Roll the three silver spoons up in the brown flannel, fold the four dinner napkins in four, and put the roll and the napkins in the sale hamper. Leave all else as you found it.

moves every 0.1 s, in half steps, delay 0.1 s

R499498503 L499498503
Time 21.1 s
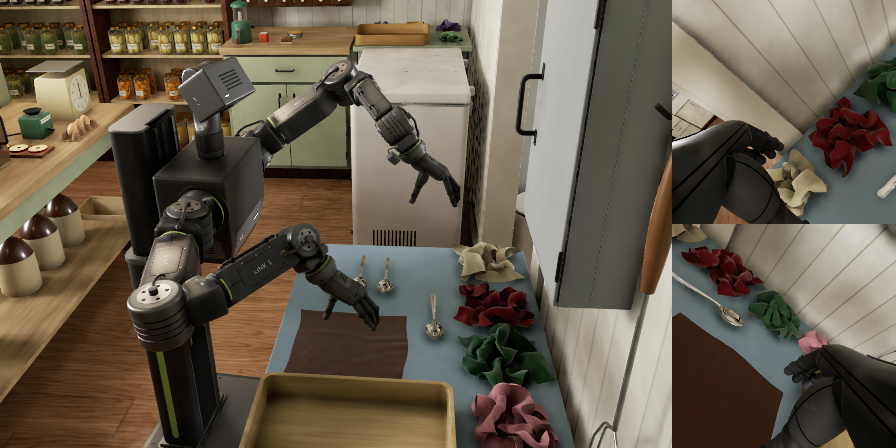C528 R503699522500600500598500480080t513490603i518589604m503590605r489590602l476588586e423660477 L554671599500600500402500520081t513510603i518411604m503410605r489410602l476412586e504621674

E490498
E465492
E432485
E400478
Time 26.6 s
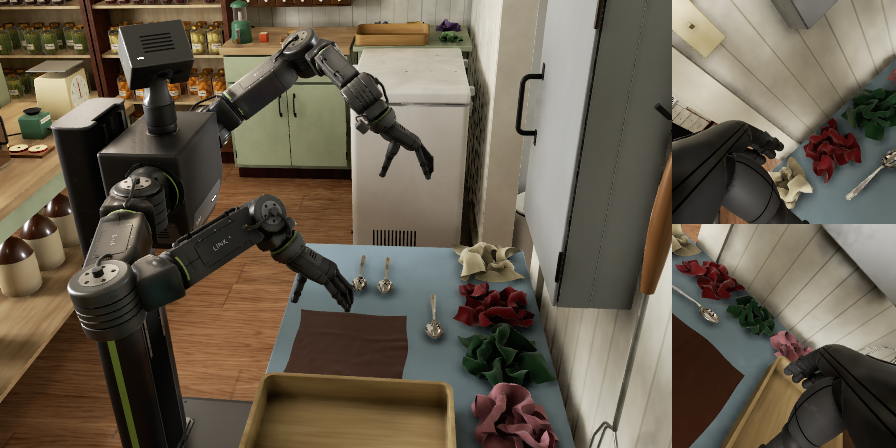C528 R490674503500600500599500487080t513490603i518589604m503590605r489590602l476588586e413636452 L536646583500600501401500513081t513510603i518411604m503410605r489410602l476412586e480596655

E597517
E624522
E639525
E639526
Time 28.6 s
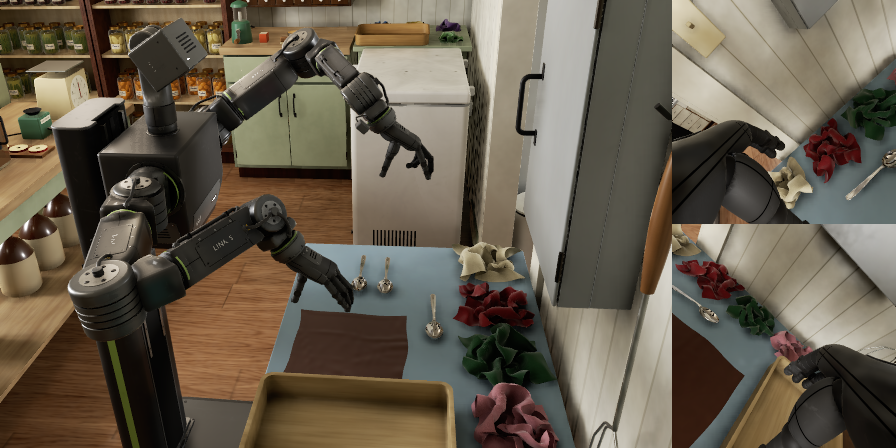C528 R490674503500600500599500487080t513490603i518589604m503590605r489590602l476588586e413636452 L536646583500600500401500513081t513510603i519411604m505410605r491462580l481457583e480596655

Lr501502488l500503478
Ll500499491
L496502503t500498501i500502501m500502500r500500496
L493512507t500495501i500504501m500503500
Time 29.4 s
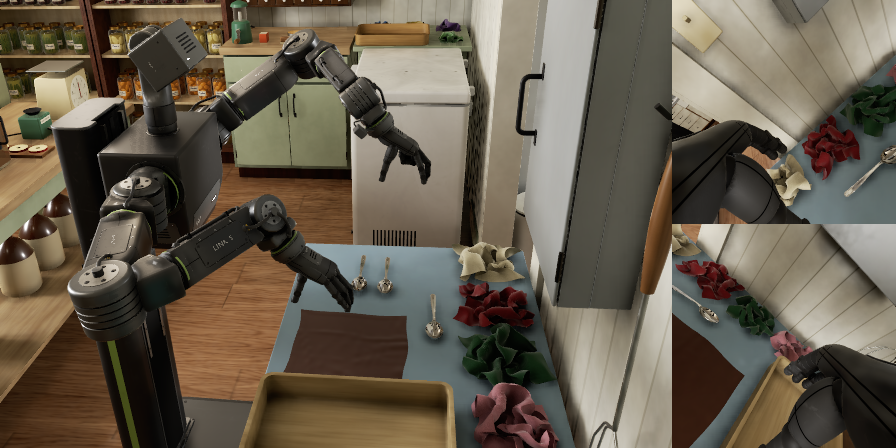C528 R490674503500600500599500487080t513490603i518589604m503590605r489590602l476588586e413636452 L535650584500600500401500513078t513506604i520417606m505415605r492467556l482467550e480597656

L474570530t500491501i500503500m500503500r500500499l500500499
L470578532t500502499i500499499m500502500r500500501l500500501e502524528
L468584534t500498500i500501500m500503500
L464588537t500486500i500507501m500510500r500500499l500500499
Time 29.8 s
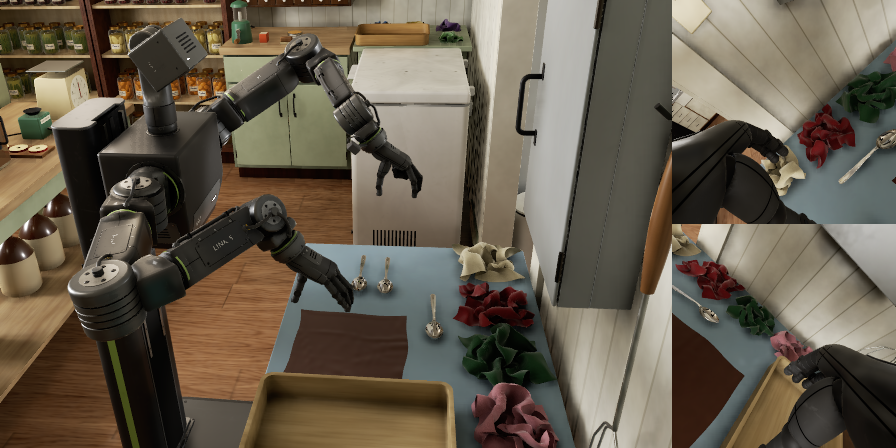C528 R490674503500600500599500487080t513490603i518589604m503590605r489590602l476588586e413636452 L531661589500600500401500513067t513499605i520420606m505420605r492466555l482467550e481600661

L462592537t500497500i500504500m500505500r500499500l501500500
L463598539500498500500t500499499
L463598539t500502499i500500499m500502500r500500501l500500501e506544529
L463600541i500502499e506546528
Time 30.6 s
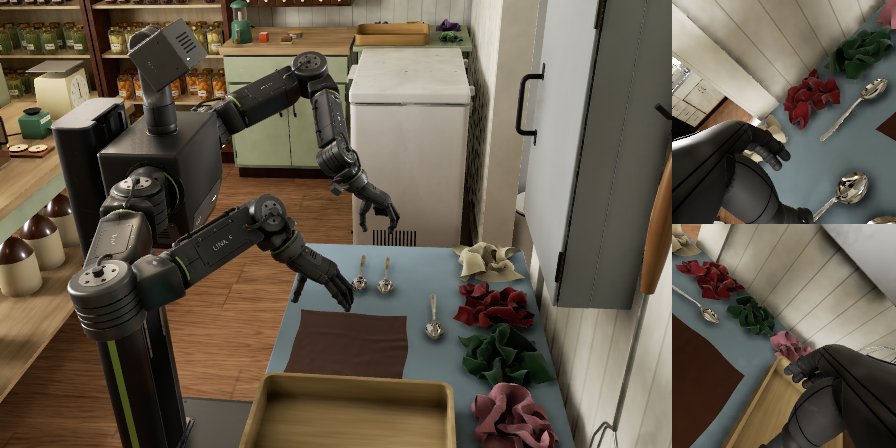C528 R490674503500600500599500487080t513490603i518589604m503590605r489590602l476588586e413636452 L521691600500600500401500512042t513486605i520430605m505433605r492466555l482467549e482613670

L466588537t500496499i500503500m500503500r500500501l501500500e498574529
L468582532t500487498i500506500m500507499r500500498l500500498
L470576530t500497500m500504500r499500500l499500500
L473566528t500498500m500502500r499500500e491560523
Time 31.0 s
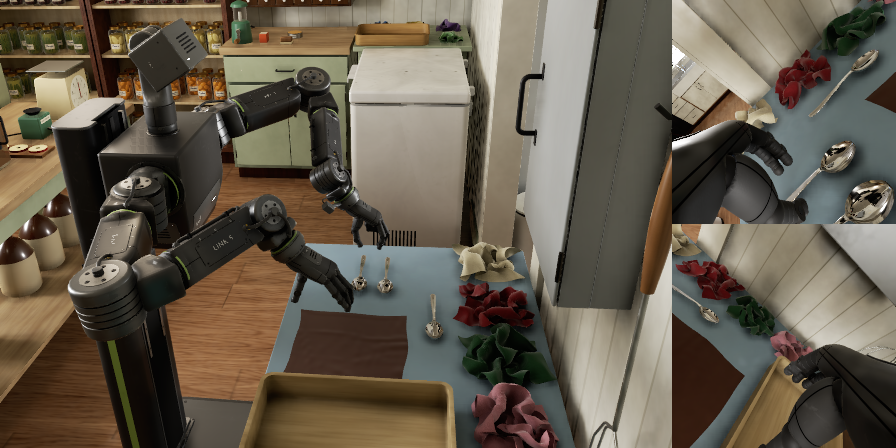C528 R490674504500600500599500487080t513490603i518589604m503590605r489590602l476588586e413636452 L516704605500600500401500512029t513479603i519436605m505438605r492466554l482467549e482625675

L477558523498498500500t500493499i500506499m500505499r500499499l500500499e489558524
L482546518t500501500i500501500m500500501r501500501l501500501
L486536516t500493499i500504499m500504499r501500500l501500500
L491522509500500500500t500505501i500500501m500499501r500500501l500500501
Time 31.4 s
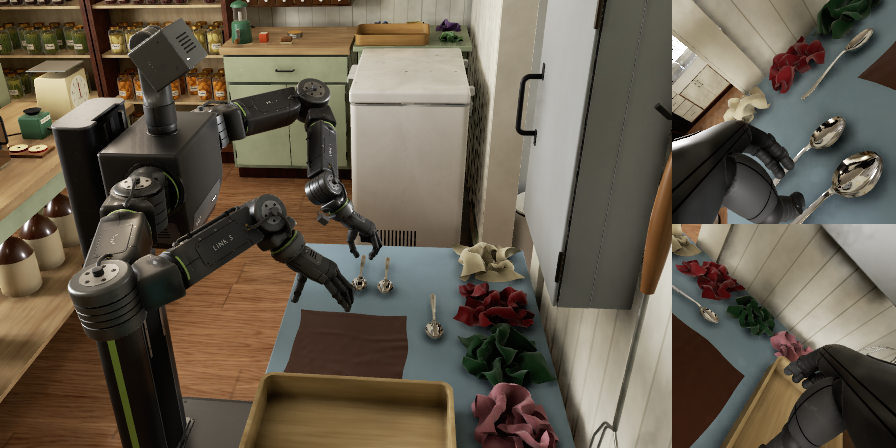C528 R490674504500600500599500487080t513490603i518589604m503590605r489590602l476588586e413636452 L513713608500600500401500511024t513477603i519440605m505440605r492466555l482467549e480633678

hold
hold
hold
hold
hold
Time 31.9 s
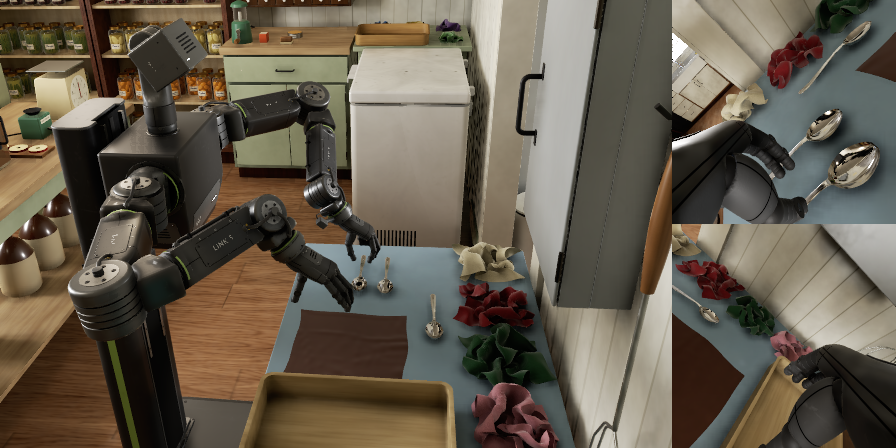C528 R490674504500600500599500487080t513490603i518589604m503590605r489590602l476588586e413636452 L512715609500600500401500511028t513480604i520440606m505440605r492466555l482467550e480636679

L498498502
L496498503
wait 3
Li500501500m500501500
L498504500
L498510500t500499500i500502500
L498518500i500501500m500501500
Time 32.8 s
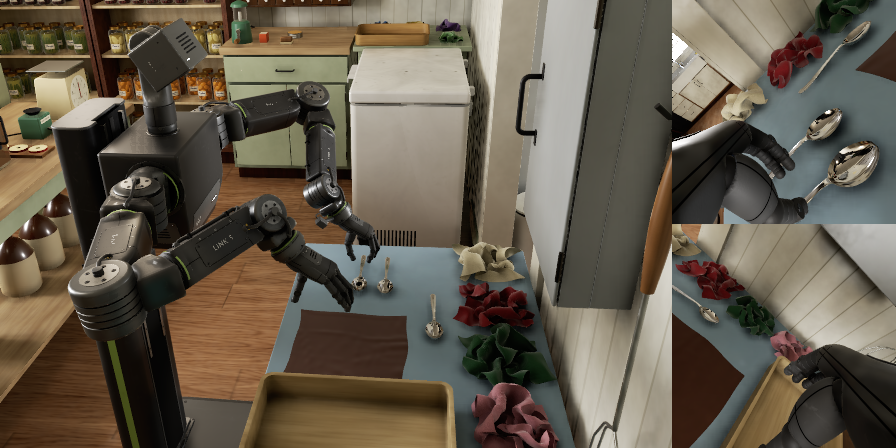C528 R490674504500600500599500487080t513490603i518589604m503590605r489590602l476588586e413636452 L512715609500600500401500511027t513481604i519441606m505441605r492466555l482467550e480636679

L498524500t499500500
L498528500t500499500m500501500
L498532500i500501500m500501500
L498532502t500496499i500503499m500502499
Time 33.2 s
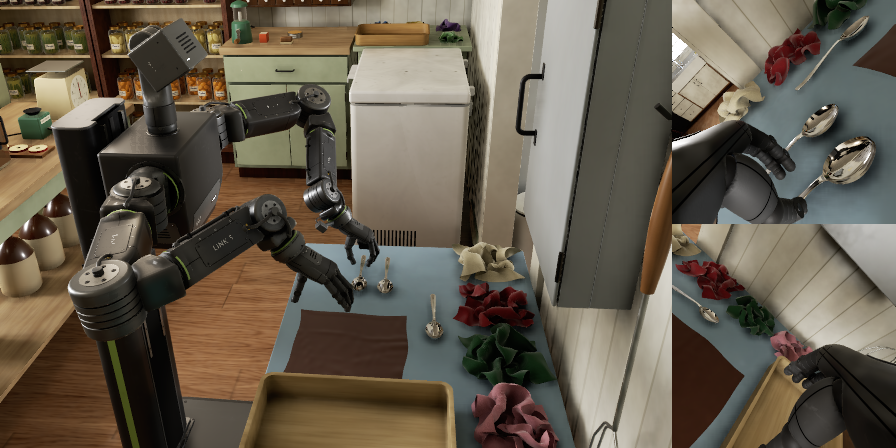C528 R490674504500600500599500487080t513490603i518589604m503590605r489590602l476588586e413636452 L512718609500600500401500511025t513480604i519442606m505442605r492466555l482467550e480638678

L498530502t500499500i500501500m500501500
L498526500t500497499i500503499m500502499
L498520500t500500501i500499500m500500501
hold
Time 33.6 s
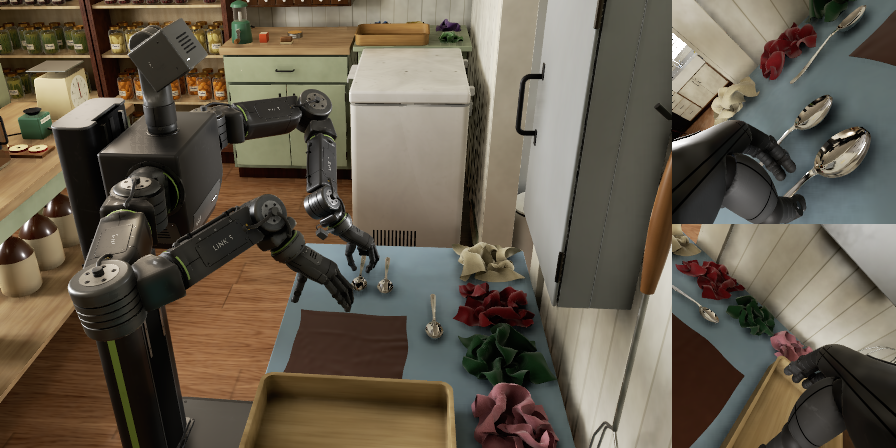C528 R490674504500600500599500487080t513490603i518589604m503590605r489590602l476588586e413636452 L512723609500600500401500511021t513478604i519444605m505443605r492466555l482467550e481641678

L498506500
hold
hold
Lm500500499
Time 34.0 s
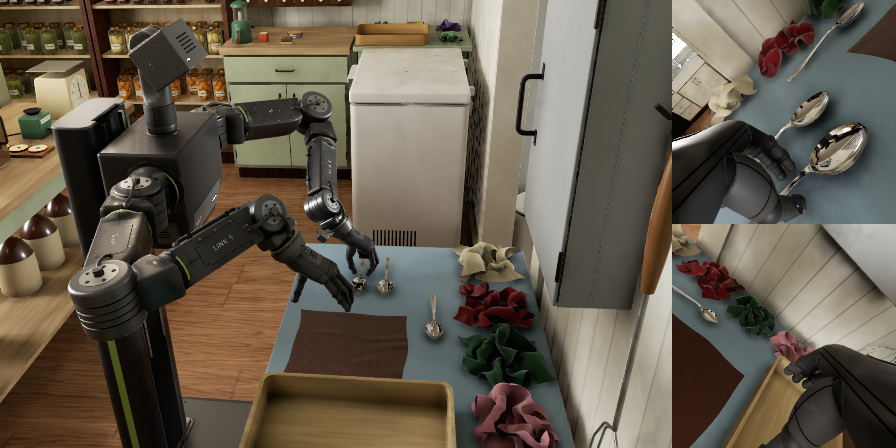C528 R490674504500600500599500487080t513490603i518589604m503590605r489590602l476588586e413636452 L512725609500600500401500511022t513478605i519443605m505443606r492466555l482467550e481642677

hold
Lt500496500i500502500m500504500
Lt500494500i500505500m500505500
Lt500494500
Lt500494500i500505500m500505500
Lt500495500i500505500m500505500
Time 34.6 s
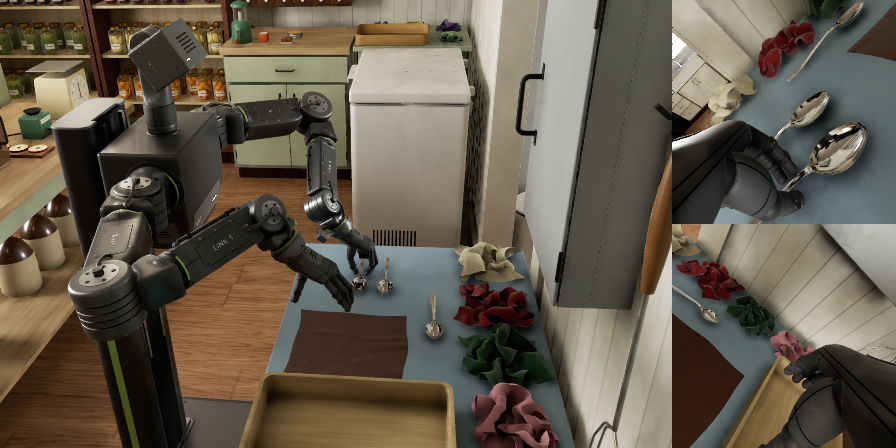C528 R490674504500600500599500487080t513490603i518589604m503590605r489590602l476588586e413636452 L512725609500600500401500511013t513473605i520447605m505447605r492466555l482467550e481642677

Lt500494500i500505500m500505500
Lt500494500i500505500m500505500
Lt500499500i500505500m500501500
Lt500497499i500502500m500502499
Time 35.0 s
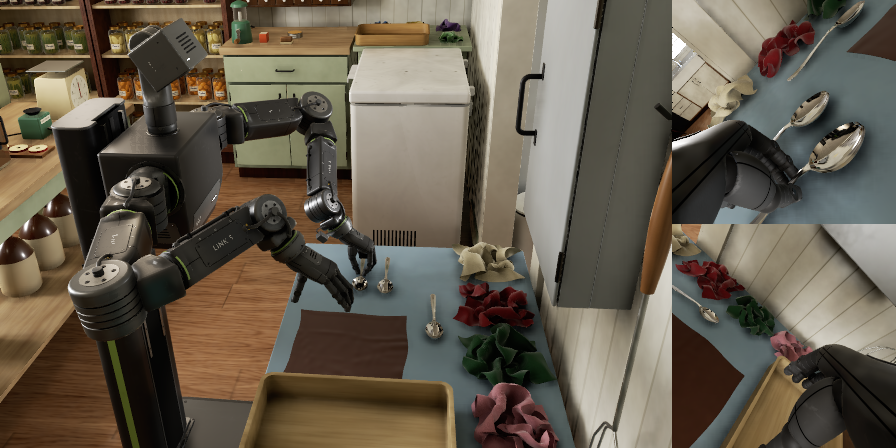C528 R490674504500600500599500487080t513490603i518589604m503590605r489590602l476588586e413636452 L512725609500600500401500511004t513468605i520452606m505452606r492466555l482467550e481642677

Lt500492497i500502499m500503498
Lt501486495i499503498m500505497r500500498l501500498
Lt501485494i499505497m499506497
Lt501488496i499506498r500500497
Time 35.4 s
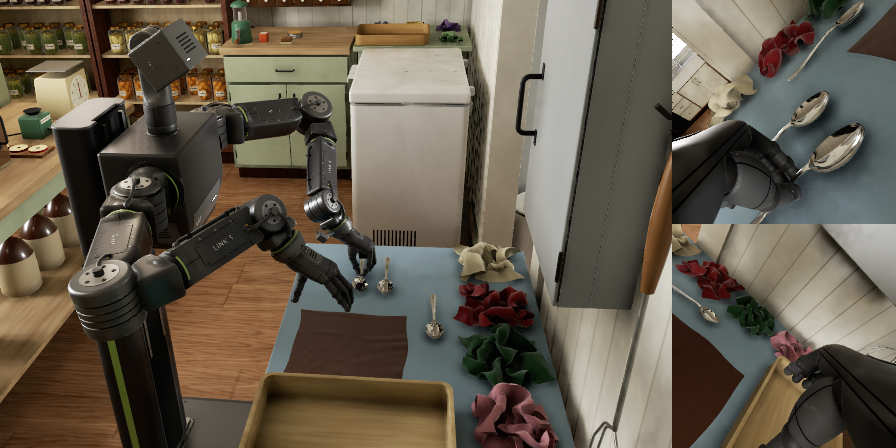C528 R490674504500600500599500487080t513490603i518589604m503590605r489590602l476588586e413636452 L512725609500600500401500511000t513465604i520453605m506453605r492466555l482467550e481642677

Lt501492497i499504499l501500498
Lr500500498
Li499504498r500500498l500500498
Lr500500498l500500498
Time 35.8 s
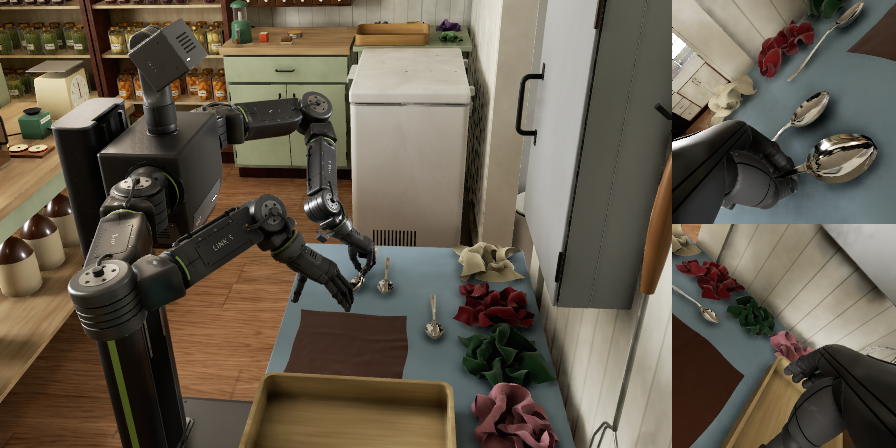C528 R490674504500600500599500487080t513490603i518589604m503590605r489590602l476588586e413636452 L512725609500600500401500511000t513461603i520454605m504455604r492466552l483467547e481642677

Lr500500498
Lr500500498l500500498
Lr500500498
Lr500499498l500499499
Ll500499499
L498492498
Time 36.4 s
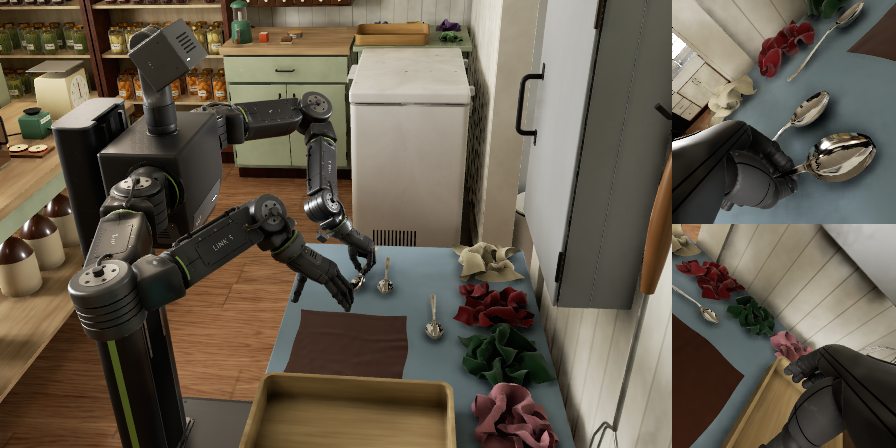C528 R490674504500600500599500487080t513490603i518589604m503590605r489590602l476588586e413636452 L512725609500600500401500511000t513461603i520455605m504455604r492466549l482467544e481642677

L497484496r500499499l500499499
L497474494
L497468492
L497466492r499499499
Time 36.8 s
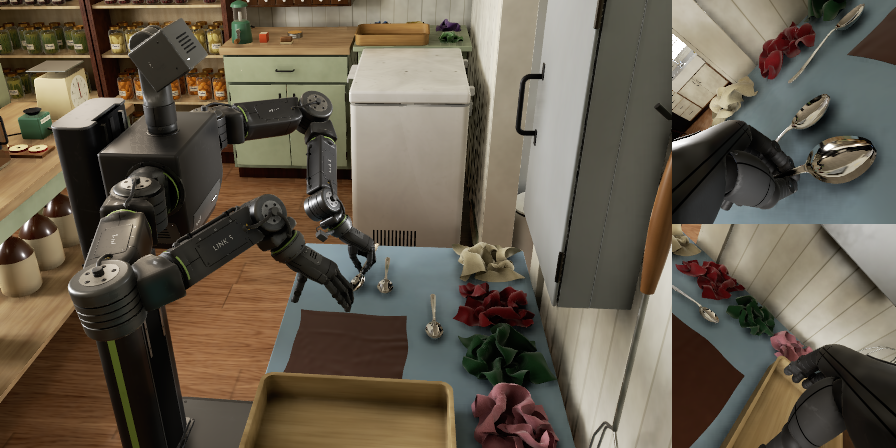C528 R490674504500600500599500487080t513490603i518589604m503590605r489590602l476588586e413636452 L512723609500600500401500512000t513461603i520455605m504455604r492465547l482465543e481641677

L497464492t501494498i499503499
L497468492t500498499i500501500m501501500r500499500
L497474494t500499500r500500501l500500501
L497482496r500500502l500501502
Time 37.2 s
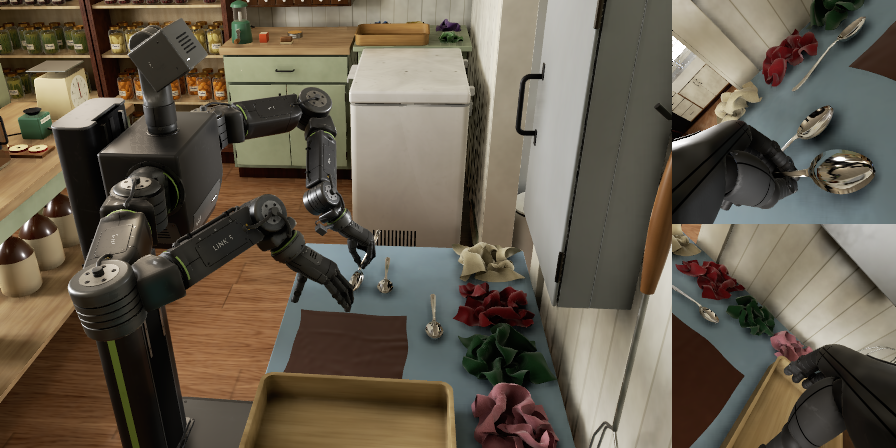C528 R490674504500600500599500487080t513490603i518589604m503590605r489590602l476588586e413636452 L511718607500600500401500511000t513461603i520454605m505455604r491464547l482465543e481639677

Lr500501502
hold
Ll501500501
Lt500497499r500500501
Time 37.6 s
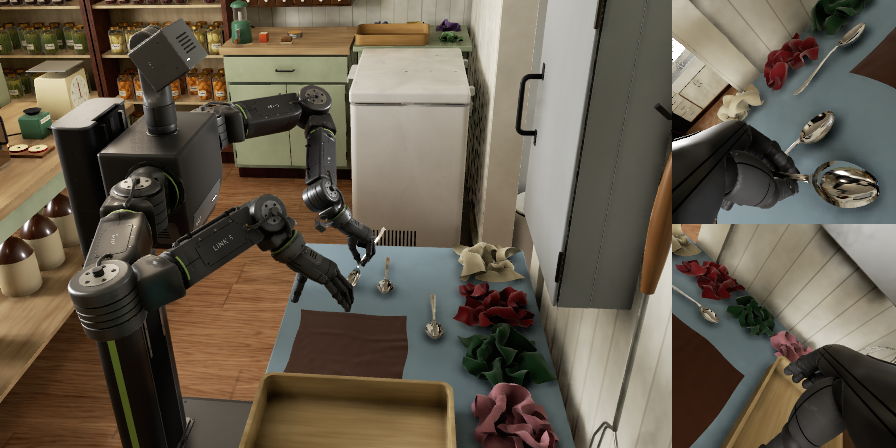C528 R490674504500600500599500487080t513490603i518589604m503590605r489590602l476588586e413636452 L511716607500600500401500511000t513462604i520454605m506455605r492465549l482466545e481638677

hold
hold
L498502502
L501508504
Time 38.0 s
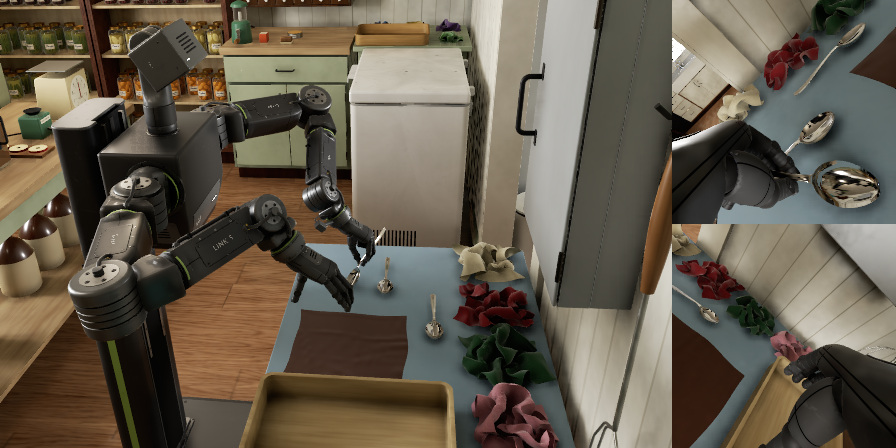C528 R490674504500600500599500487080t513490603i518589604m503590605r489590602l476588586e413636452 L511716607500600500401500511000t513462604i520454605m506455605r492465550l482466545e481638677

L501514506
L503518508
L503522508
L503524510
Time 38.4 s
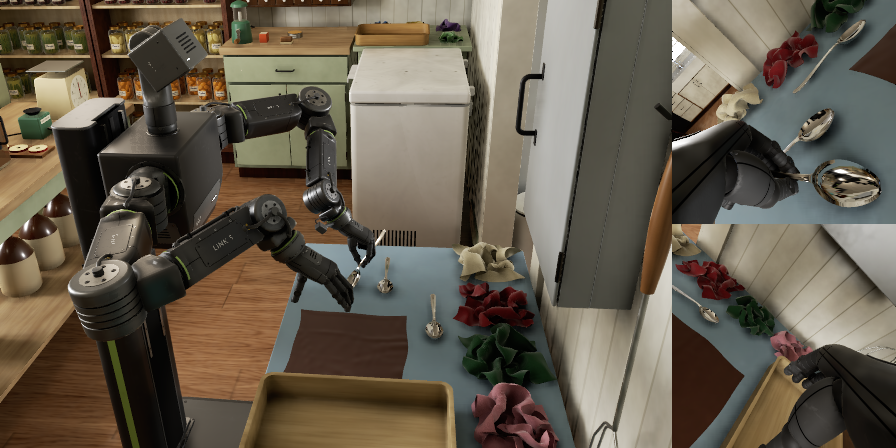C528 R490674504500600500599500487080t513490603i518589604m503590605r489590602l476588586e413636452 L511718607500600500401500512000t513462604i520454605m506455605r492465550l482466545e481639678

L503526510
L503526510
L503526510
L503524508
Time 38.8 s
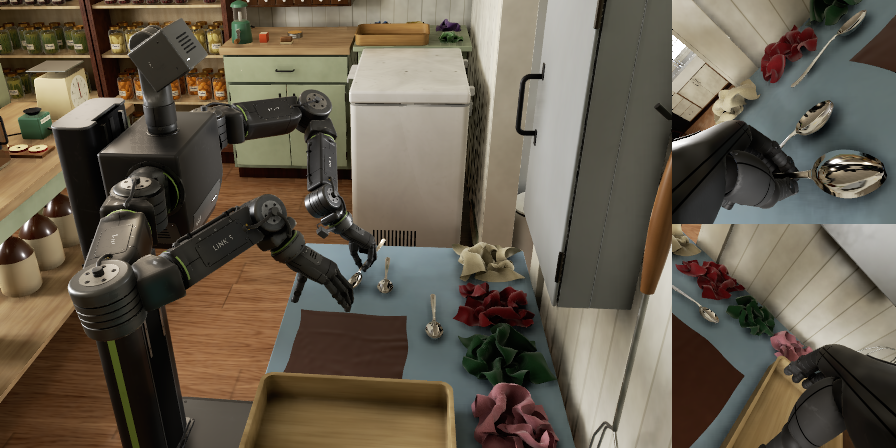C528 R490674504500600500599500487080t513490603i518589604m503590605r489590602l476588586e413636452 L512722609500600500401500512000t513462604i520454605m506455605r492465550l482466545e481641678

L501520506
L501514506i499502499
Lt500496498
hold
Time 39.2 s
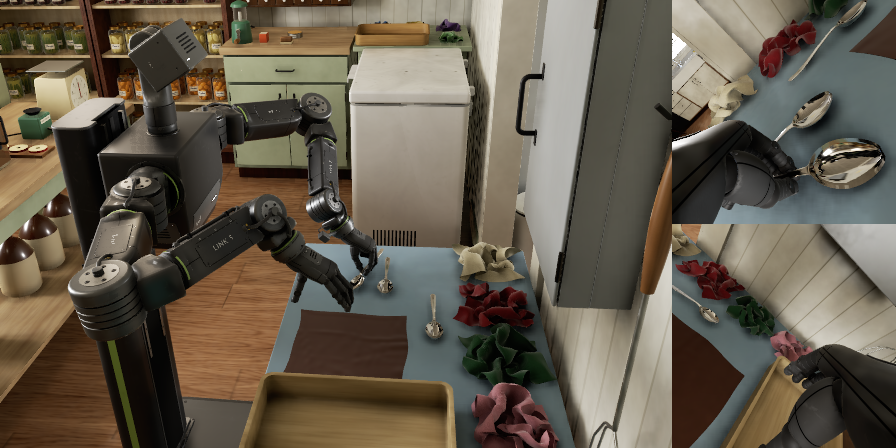C528 R490674504500600500599500487080t513490603i518589604m503590605r489590602l476588586e413636452 L513725610500600500401500511000t513462604i520454605m506455605r492465550l482466545e480643678

L498502502m499502499r500500499
Ll500500499
Li500503499
hold
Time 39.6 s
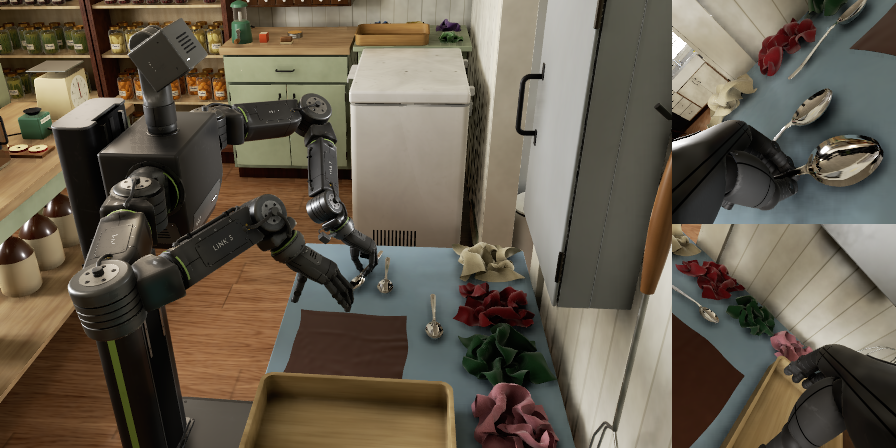C528 R490674504500600500599500487080t513490603i518589604m503590605r489590602l476588586e413636452 L513726610500600500401500511000t513462603i519454605m505455604r492465549l482466545e480644678

Lt501496499
Lt500503500i500497500m501497500r500500501l500500501
Lt500516501i502487501m501487501l501502502
Lt500524501i501484501m500484501r500501506l500501504
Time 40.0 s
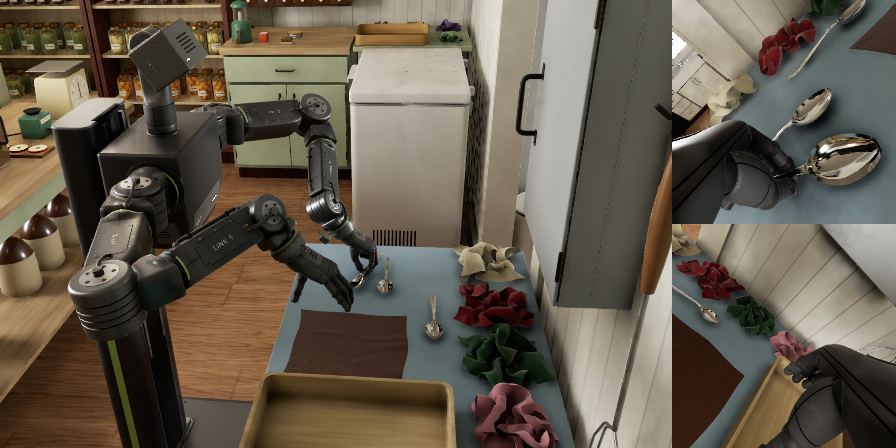C528 R490674504500600500599500487080t513490603i518589604m503590605r489590602l476588586e413636452 L513726610500600500401500511000t513462603i520455605m505454604r492465549l482466545e480644678

Lt500522501i500483501m500483501r500501505l500500503
Ll500500503
Lr500500502
hold
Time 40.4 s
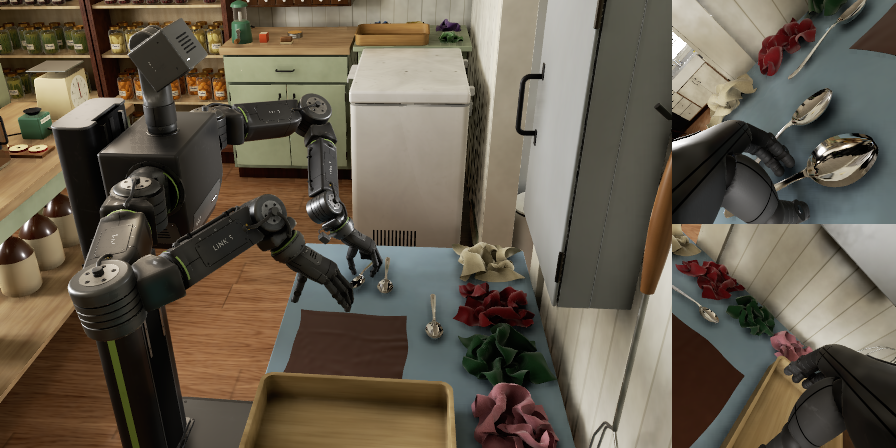C528 R490674504500600500599500487080t513490603i518589604m503590605r489590602l476588586e413636452 L513726610500600500401500511037t513485605i521436606m505436606r492466554l482467548e480644678

Ll500500501
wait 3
L498496500500502498500t500503500i500497500m500497500
L498496498500504498500t500502500i500498500m500498500
L497494496500508498500t500506500i500494500m500494500
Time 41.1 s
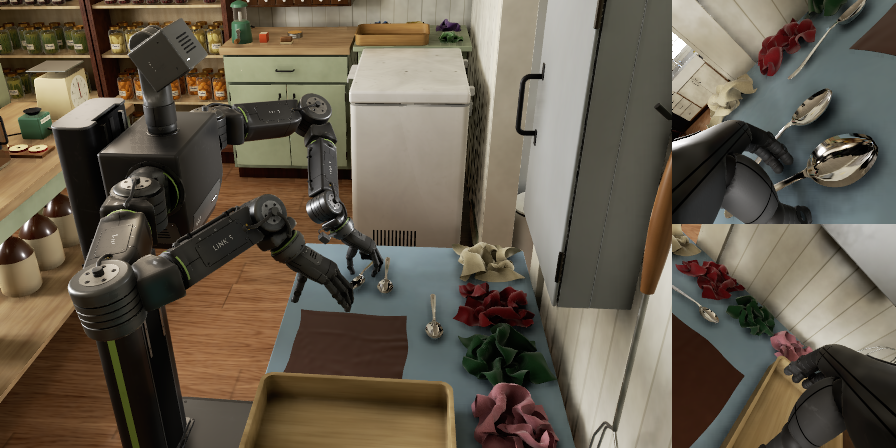C528 R490674504500600500599500487080t513490603i518589604m503590605r489590602l476588586e413636452 L513726610500600500401500512043t512488605i520433606m505433606r492466556l482467550e480644678

L495494493500510498500t500502500i500498500m500498500
L495494491500510498500t500506500i500493500m500494500
L494494489500512498500t500502500i500498500m500498500
L494496487500514498500t500505500i499496500m500496500e503496496
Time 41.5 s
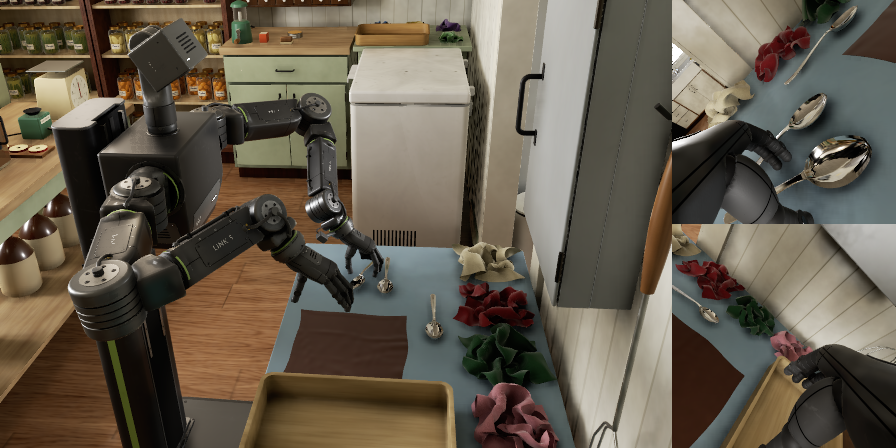C528 R490674504500600500599500487080t513490603i518589604m503590605r489590602l476588586e413636452 L513725609501600500401501517053t512493605i520428606m505428606r492466556l482467550e480643678

L492498485499514496500t500503500e505496493
L489500479497516496500e507496491
L489500475498518498500t501500500
L488500471498520498500
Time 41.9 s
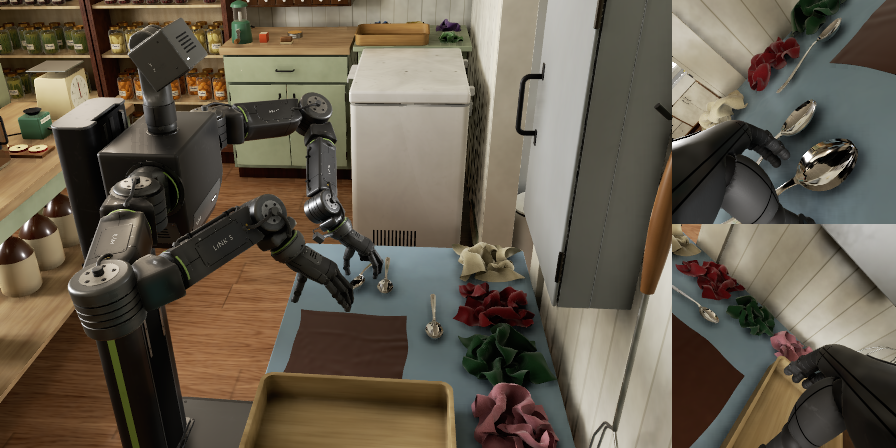C528 R490674504500600500599500487080t513490603i518589604m503590605r489590602l476588586e413635452 L512725606503600499403503524058t512496605i519425606m505425606r492466556l482467550e481643677

L486502470500520498500t500499500m500501500
L486502470500518498500t500497500m500502500
L486502470500516498500t500492500i500502500m500504499r500500498l500500498
L488502473500514498500t500499500i500498500m500500499r499500500l501500500
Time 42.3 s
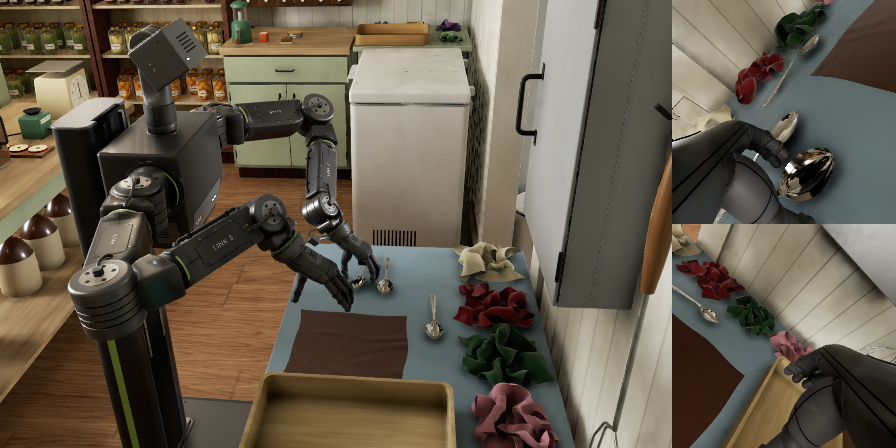C528 R490674504500600500599500487080t513490603i518589604m503590605r489590602l476588586e413635452 L510725601503600499406504534056t513495605i519425606m505427606r492466555l482467550e482643675

L491502479500512498500t500502500i500501500m500499500
Lr500500501l500500501
L495500495
hold
